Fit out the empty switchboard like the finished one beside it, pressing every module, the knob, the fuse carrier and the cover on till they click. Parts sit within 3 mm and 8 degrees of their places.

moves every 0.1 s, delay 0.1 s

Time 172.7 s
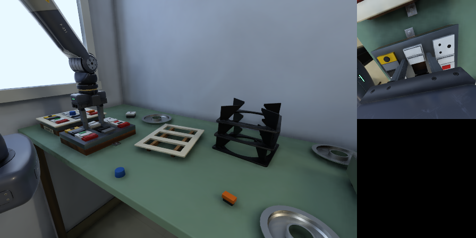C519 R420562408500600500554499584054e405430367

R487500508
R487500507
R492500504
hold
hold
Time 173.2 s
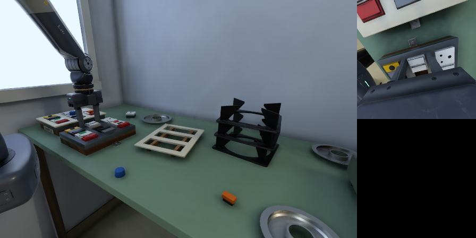C519 R415563411501600500554499584054e402431369

R501500499500500500478
hold
hold
hold
hold
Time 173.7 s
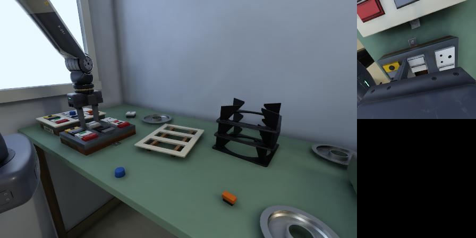C519 R415563411501600500554500584044e402431369

hold
R500504500
R500508500
R500513500
R500517500
R500517499
R500517499
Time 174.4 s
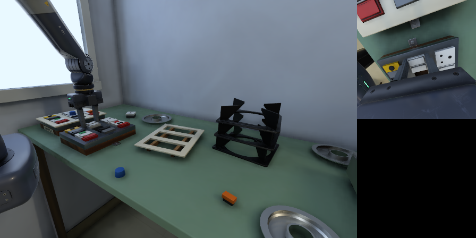C519 R415563411501600500554500584044e402431370

hold
hold
R500508499
R500500499
R500499499
hold
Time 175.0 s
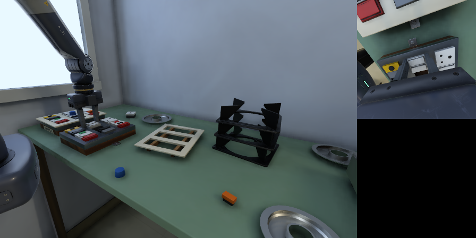C519 R415563411501600500554499584044e402431369

hold
R500498499500500501510
hold
hold
hold
hold
